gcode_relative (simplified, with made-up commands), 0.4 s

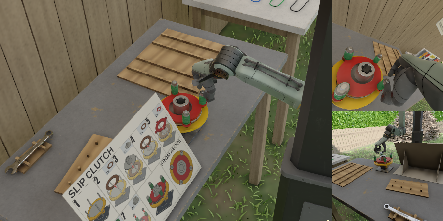R 211 444 139, 4 4 -100, 74 67 6, 13, tips 20 34 128, 23 80 130, 8 53 86, -13 50 76. Base. Camera -866 82 1149, 66 31 -69, 37 -93 -6

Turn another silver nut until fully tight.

G91 G1 X-1.9 Y2.9 Z27.2 A-0.3 B-0.1 C3.0 S16.1
M100 (thumb) -1.1 7.7 -2.1
M100 (index) 1.0 -4.9 -2.0
M100 (middle) -0.4 -0.5 -1.0
M100 (ring) 0.5 -1.0 -0.6
